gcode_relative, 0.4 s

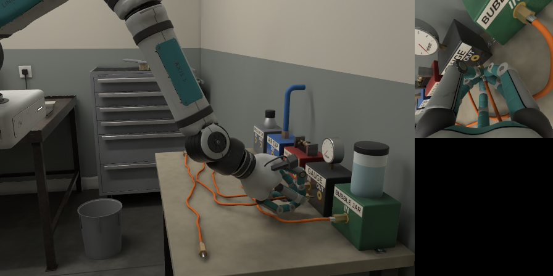R 750 -171 42, 82 11 -56, -57 22 -79, 7, tips 0 -13 141, 11 -5 143, 7 7 142, -8 8 142, -12 -5 143. Base. Camera 410 -897 384, 18 95 -26, 98 -19 0

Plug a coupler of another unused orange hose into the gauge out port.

G91 G1 X10.4 Y0.0 Z1.8 A0.2 B-0.8 C0.0 S23.8
